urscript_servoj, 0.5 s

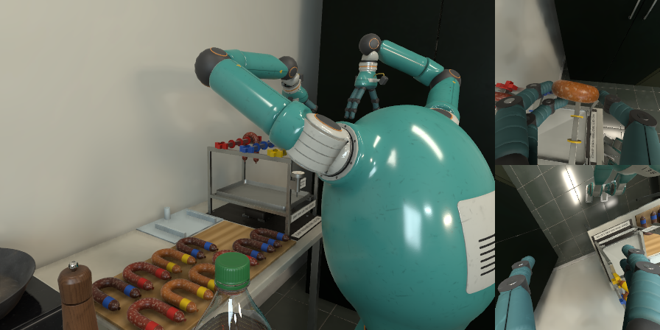R joints 123 91 -66 115 127 -111 -30, 330 -279 402, 0 0 -100, 0 100 0, 126, tips 0 -75 146, 12 74 147, -12 74 147. L joints 128 52 -81 106 -82 45 -65, 467 -107 394, 36 -65 -67, -90 -44 -6, 53, tips 0 38 145, 12 -43 147, -12 -22 144. Torso joints 460. Base. Camera -476 757 504, 81 -54 -23, -55 -83 1
servoj([2.1498, 1.5954, -1.1511, 2.0102, 2.2217, -1.9369, -0.5242]) # right
rq_move(0) # right
set_thumb([0.000, -0.075, 0.146]) # right
set_index([0.012, 0.074, 0.147]) # right
set_middle([-0.012, 0.074, 0.147]) # right
servoj([2.2342, 0.9138, -1.4077, 1.8583, -1.4317, 0.7860, -1.1316]) # left
rq_move(148) # left
set_thumb([0.000, 0.038, 0.145]) # left
set_index([0.012, -0.043, 0.147]) # left
set_middle([-0.012, -0.022, 0.144]) # left
set_torso([0.460])
set_base([0.000, 0.000, 0.0000])

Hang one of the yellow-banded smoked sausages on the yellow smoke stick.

servoj([2.2849, 0.8441, -1.4139, 1.7628, -1.3370, 0.9292, -1.1569]) # left
rq_move(177) # left
set_thumb([0.000, 0.021, 0.142]) # left
set_index([0.012, -0.019, 0.143]) # left
set_middle([-0.012, -0.021, 0.144]) # left
